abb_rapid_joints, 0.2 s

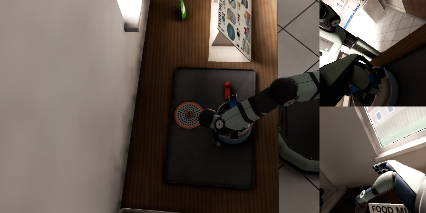R joints 149 21 -7 111 -58 12 25, 553 -107 1154, 13 97 -20, 99 -12 8, 81, tips 13 -10 103, 18 89 104, 3 90 105, -11 90 102. L joints 119 22 -12 61 -50 -93 -135, 467 362 927, 0 1 -100, 94 35 0, 23, tips 14 -14 91, 13 -63 92, 6 -37 57, -8 -35 50. Torso joints 697. Base. Camera 494 952 2463, 16 -40 -90, -99 -11 -13
T_ROB_R: MoveAbsJ [148.9,20.6,-7.1,111.3,-58.0,12.1,24.8], vmax, fine, tool0;
T_ROB_R: g_MoveTo 80.6;
T_ROB_R: Set_thumb [12.5,-10.3,103.3];
T_ROB_R: Set_index [17.8,89.0,104.3];
T_ROB_R: Set_middle [3.3,89.6,105.3];
T_ROB_R: Set_ring [-10.6,89.9,102.2];
T_ROB_L: MoveAbsJ [118.7,21.9,-12.5,60.9,-49.5,-93.4,-134.5], vmax, fine, tool0;
T_ROB_L: g_MoveTo 23.3;
T_ROB_L: Set_thumb [13.6,-14.1,90.8];
T_ROB_L: Set_index [13.4,-63.3,92.0];
T_ROB_L: Set_middle [5.6,-36.8,56.6];
T_ROB_L: Set_ring [-8.4,-35.0,49.9];
Set_torso [697.2];
Set_base [0.0,0.0,0.0];

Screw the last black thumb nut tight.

T_ROB_L: MoveAbsJ [123.4,30.4,-7.2,66.6,-37.8,-85.7,-121.1], vmax, fine, tool0;
T_ROB_L: g_MoveTo 24.2;
T_ROB_L: Set_thumb [13.4,-13.3,90.8];
T_ROB_L: Set_index [13.2,-64.2,91.9];
T_ROB_L: Set_middle [5.6,-36.3,61.4];
T_ROB_L: Set_ring [-8.4,-34.0,54.3];
Set_base [0.0,0.2,0.0];
